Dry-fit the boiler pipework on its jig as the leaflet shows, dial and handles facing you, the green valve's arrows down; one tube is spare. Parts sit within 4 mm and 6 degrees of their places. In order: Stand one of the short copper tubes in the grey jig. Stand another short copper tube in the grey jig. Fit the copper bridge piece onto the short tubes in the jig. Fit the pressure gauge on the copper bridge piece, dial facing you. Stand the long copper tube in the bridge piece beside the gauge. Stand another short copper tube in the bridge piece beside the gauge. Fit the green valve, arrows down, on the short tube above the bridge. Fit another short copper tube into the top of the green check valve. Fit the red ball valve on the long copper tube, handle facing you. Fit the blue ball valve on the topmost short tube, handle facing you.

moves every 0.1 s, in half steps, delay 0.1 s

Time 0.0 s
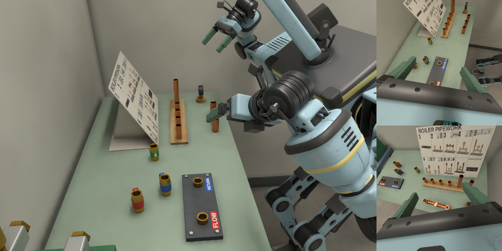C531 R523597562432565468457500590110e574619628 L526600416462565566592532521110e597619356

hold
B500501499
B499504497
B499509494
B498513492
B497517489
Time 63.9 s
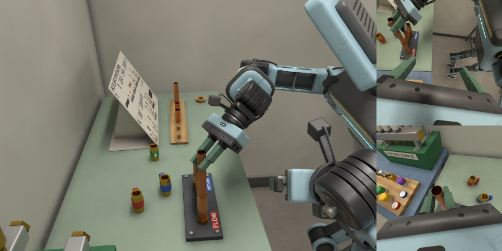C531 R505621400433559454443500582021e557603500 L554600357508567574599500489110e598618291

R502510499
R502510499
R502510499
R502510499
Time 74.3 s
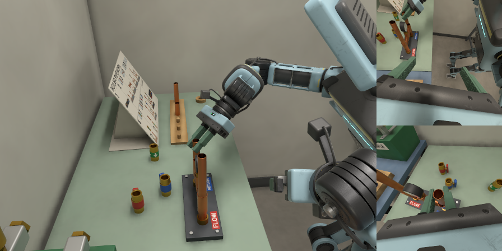C531 R501634438433561459448500585021e567613531 L554600357508567574599500489110e598618291

R503506501
R503504501502500499500
R502504499
R502508499
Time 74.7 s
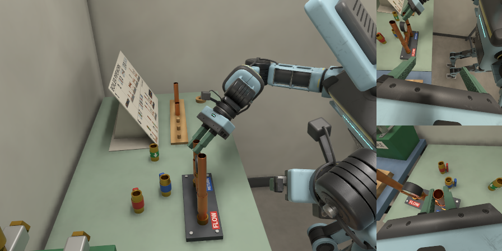C531 R502635438433562459448500585021e567613532 L554600357508567574599500489110e598618291

R502510499
R500510500
R500510500
R500512500
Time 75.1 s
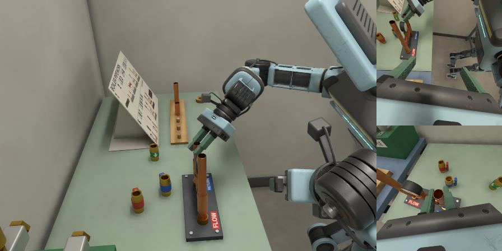C531 R502637437433562459448500585021e567614531 L554600357508567574599500489110e598618291

R500512500
R500510500
R500510500
R500510500
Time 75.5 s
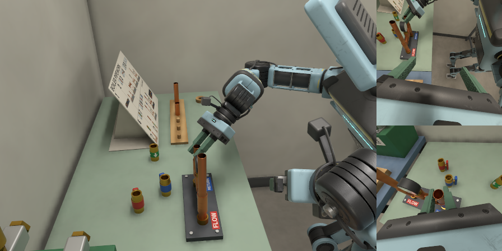C531 R502640437433562459448500585021e567616531 L554600357508567574599500489110e598618291

R500510500
R500510500
R501508502
R498506501
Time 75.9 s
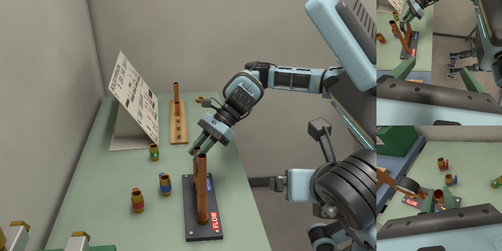C531 R502641437433561459448499585021e567617532 L554600357508567574599500489110e598618291

R498504501
hold
hold
R500500500500500500500
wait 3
R500500500500500500523
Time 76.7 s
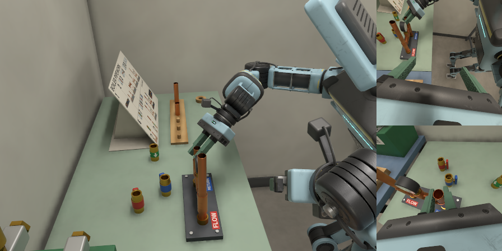C531 R502641437433562459448500585021e567617532 L554600357508567574599500489110e598618291

hold
hold
hold
R504492503
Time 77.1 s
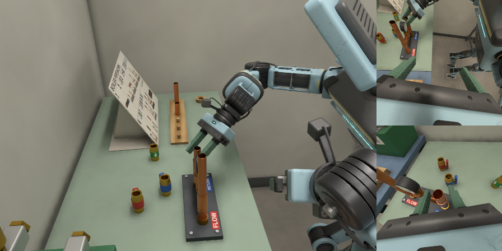C531 R502641437433562459448500585044e567617532 L554600357508567574599500489110e598618291

R512474509
R519452517
R519436531
R505438547500504500512
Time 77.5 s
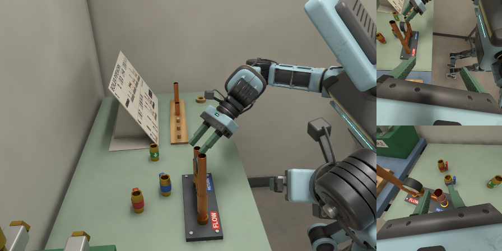C531 R505634440433562459448500585044e568614534 L554600357508567574599500489110e598618291

R472468566500510500500e522480531
R443500575500514500500e519496526
R430524575500516500500e517512523
R429536571500514500500e513520516
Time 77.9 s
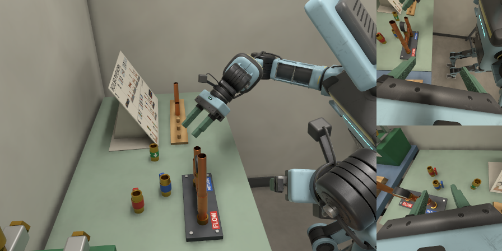C531 R497628455430561464455500589056e573610540 L554601357508567574599500489110e598618291

R431544570498512501500e508522510
R435552565498512501500e507524508
R437558564500514500500
R440556561501514502500
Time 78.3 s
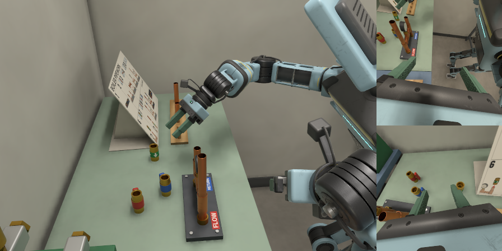C531 R483639470427561471463500593056e575615543 L554600357508567574599500489110e598618291

R446560555499512503500
R456554545498510501500
R471548530
R484534516
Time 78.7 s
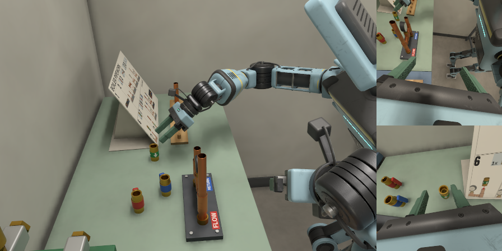C531 R472651481424561477471501596056e574621542 L554600358508567574599500489110e598618291

R494518506
R498504501
hold
hold
R500500500
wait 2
R488520495501500502500
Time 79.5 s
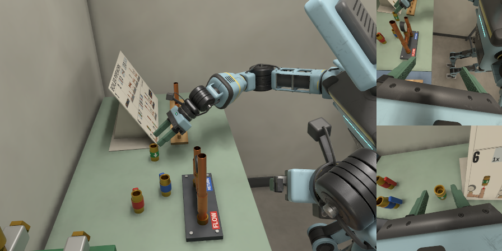C531 R470655482424561477471501596056e574623541 L554600357508567574599500489110e598618291

R476542490
R474556489e483518473
R475556491
R481546494
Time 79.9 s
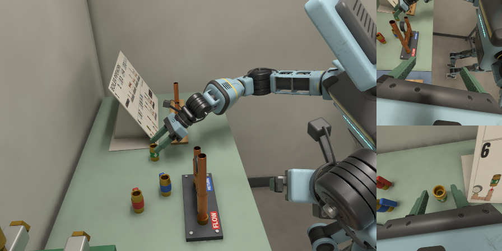C531 R466662481424560477471500596056e572626537 L554601357508567574599500489110e598618291

R489532497
R495514498
hold
hold
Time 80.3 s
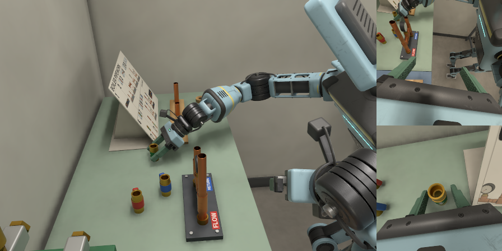C531 R463670480424560477471500596056e570629534 L554600357508567574599500489110e598618291

R500500500500500500460
R500500500500500500460
R500500500500500500460
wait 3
R500500500500500500460
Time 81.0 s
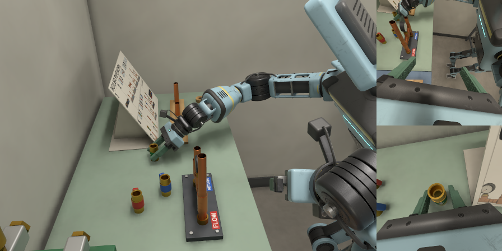C531 R463670480423560477471500596038e570629534 L554600357508567574599500489110e598618291

R500500500500500500467
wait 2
R500474500
R500444500
R504414495
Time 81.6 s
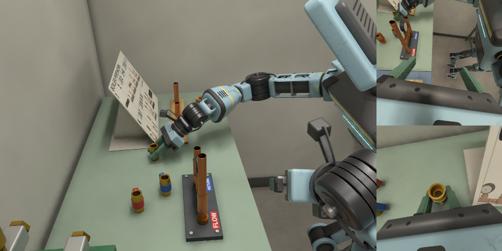C531 R463668480424560477471500596032e570629534 L554601357508567574599500489110e598618291

R511402487
R522400474500496500500e498450508
R537408459502492499500
R552422444502488499500
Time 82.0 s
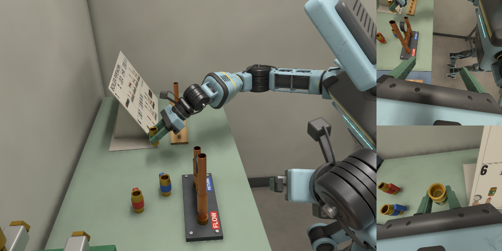C531 R466648477424560476470500595032e570620536 L554600357508567574599500489110e598618291

R562434434500486500500
R566446429500486500500
R569452426499488498500
R571460422499486498500e492478490
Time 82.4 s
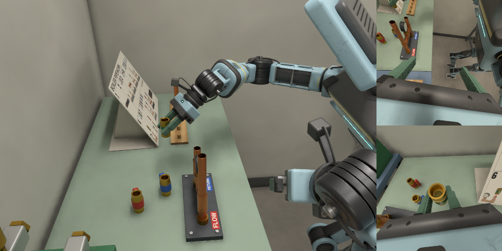C531 R479633463426560470461499592032e570614537 L554601357508567574599500489110e598618291

R571470422500486500500e491480487
R570478425500484500500e491482484
R566486429500484500500
R549500448500490500500
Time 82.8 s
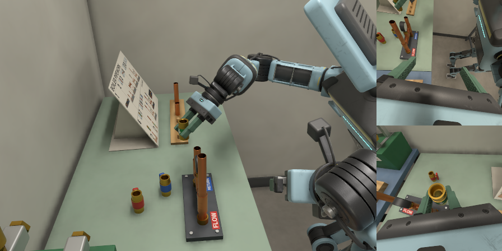C531 R494626446430561462452500588032e568609534 L554600357508567574599500489110e598618291

R530516468
R514512483
hold
hold
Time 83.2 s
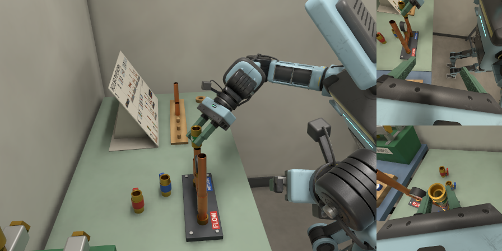C531 R502628438432561459448499585032e567610531 L554601357508567574599500489110e598617291

hold
R500500500
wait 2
R500502500
R502506499
R502508499497498499500
